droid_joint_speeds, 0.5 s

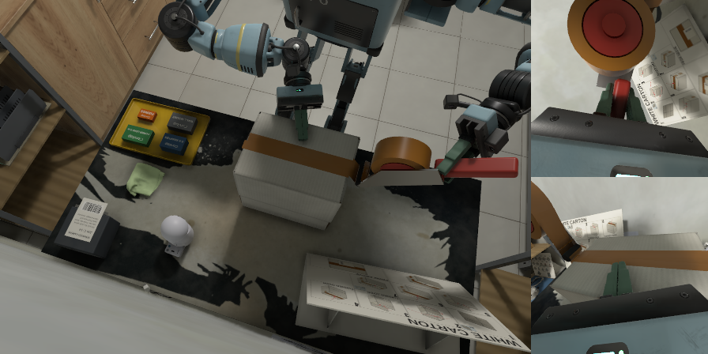R joints 95 16 -96 120 -5 -75 87, 488 87 1006, 84 48 -25, 50 -87 0, 0. L joints 114 95 -88 127 56 -24 -84, 517 388 1129, 91 -29 -29, -8 57 -82, 22. Torso joints 441. Base. Camera 901 200 1727, -35 -19 -92, -43 90 -2

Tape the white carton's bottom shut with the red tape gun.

[0.00, 0.00, 0.00, 0.00, 0.00, 0.00, 0.00, 0.95, -0.03, -0.08, -0.14, 0.07, -0.59, 0.00, 0.52, 1.00, 0.000, 0.000, 0.000, 0.000]
